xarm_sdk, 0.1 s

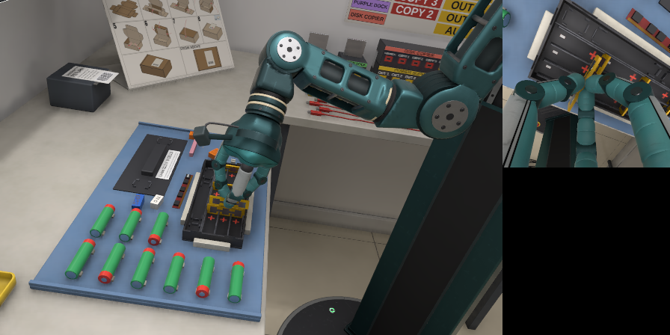R 410 -211 887, 14 -15 -98, -68 -73 1, 1, tips 0 -11 152, 7 4 151, -7 4 151. Base. Camera 769 194 1296, -59 -60 -54, -77 62 14
arm.set_servo_cartesian([409.9, -211.2, 887.0, 179.4, -11.8, -42.6])
arm.set_gripper_position(6)
arm.move_thumb(0.0, -10.9, 152.2)
arm.move_index(6.7, 3.8, 151.1)
arm.move_middle(-6.7, 3.9, 151.1)
base.move(0.0, 0.0, 0.0)

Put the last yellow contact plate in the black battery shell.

arm.set_servo_cartesian([439.1, -183.0, 883.9, 179.8, -12.0, -42.6])
arm.set_gripper_position(0)
arm.move_thumb(0.0, -2.3, 147.5)
arm.move_index(-2.2, -1.1, 145.5)
arm.move_middle(2.0, -1.0, 145.5)
base.move(0.1, 0.0, 0.0)
